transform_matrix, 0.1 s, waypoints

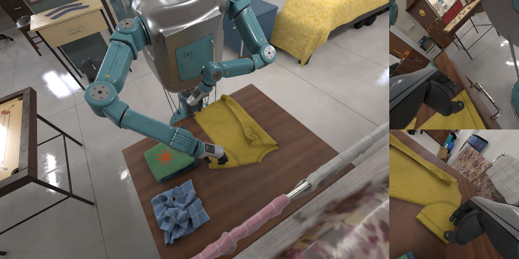R 579 -190 751, 0 1 -100, 52 86 1, 25, tips 15 27 125, 21 67 125, 4 66 125. L 304 -114 751, 0 0 -100, -2 100 0, 22, tips 15 -28 124, 21 -65 125, 4 -65 125. Base. Camera 859 -356 1430, -55 21 -81, 51 85 -12
right matrix: -0.857 0.515 0.001 0.579 0.515 0.857 0.006 -0.190 0.002 0.005 -1.000 0.751; gripper: 0.025; thumb: 0.015 0.027 0.125; index: 0.021 0.067 0.125; middle: 0.004 0.066 0.125
left matrix: -1.000 -0.021 0.001 0.304 -0.021 1.000 0.001 -0.114 -0.001 0.001 -1.000 0.751; gripper: 0.022; thumb: 0.015 -0.028 0.124; index: 0.021 -0.065 0.125; middle: 0.004 -0.065 0.125
base: 0.000 0.000 0.000

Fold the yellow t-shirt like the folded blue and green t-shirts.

right matrix: -0.860 0.511 0.001 0.579 0.511 0.860 0.005 -0.191 0.001 0.005 -1.000 0.751; gripper: 0.024; index: 0.022 0.067 0.125; middle: 0.004 0.067 0.125
left matrix: -1.000 -0.021 0.000 0.305 -0.021 1.000 -0.001 -0.113 0.000 -0.001 -1.000 0.752; middle: 0.004 -0.066 0.125
base: 0.001 0.000 0.000
